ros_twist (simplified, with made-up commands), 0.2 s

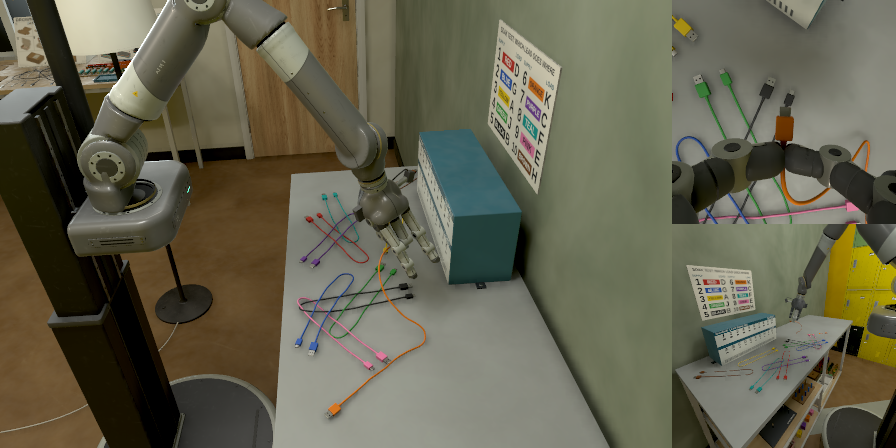R 642 -32 171, 26 10 -96, 51 -86 5, 0, tips 0 -11 159, 30 103 173, 0 9 161, -30 95 176. Base. Camera 510 -1015 893, 0 83 -55, 100 -4 -5

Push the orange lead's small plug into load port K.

twist: {linear: {x: 0.025, y: 0.119, z: -0.045}, angular: {x: 0.13, y: -0.34, z: -0.60}}
gripper: {position: 0.000}
thumb: {thumb_x: 0.000, thumb_y: 0.000, thumb_z: 0.000}
index: {index_x: 0.000, index_y: 0.000, index_z: 0.000}
middle: {middle_x: 0.000, middle_y: 0.000, middle_z: 0.000}
ring: {ring_x: 0.000, ring_y: 0.000, ring_z: 0.000}
cmd_vel: {linear: {x: 0.000, y: 0.000}, angular: {z: 0.00}}
